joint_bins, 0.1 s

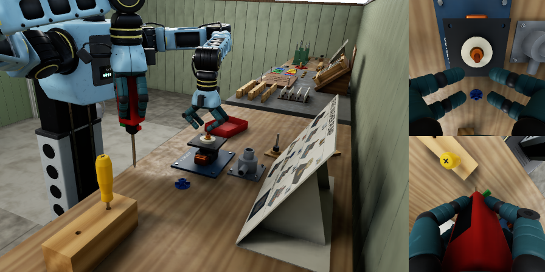R joints 130 70 -107 120 -66 101 95, 378 -269 1122, -1 3 -100, -71 71 3, 17, tips 19 -16 129, 19 17 130, -19 18 130, -19 -17 130. L joints 97 28 -99 108 -87 83 79, 413 47 969, 1 -1 -100, 100 0 1, 27, tips 19 21 109, 19 -22 109, -19 -22 109, -19 21 109. Torso joints 712. Base. Camera 758 -763 1326, -36 85 -39, 91 41 5

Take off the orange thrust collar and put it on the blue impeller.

128 128 128 128 128 128 128 4 128 128 128 128 128 128 128 128 128 128 128 128 128 128 128 128 128 128 128 62 128 128 128 128 128 128 128 128 128 128 128 128 128 128 128 128
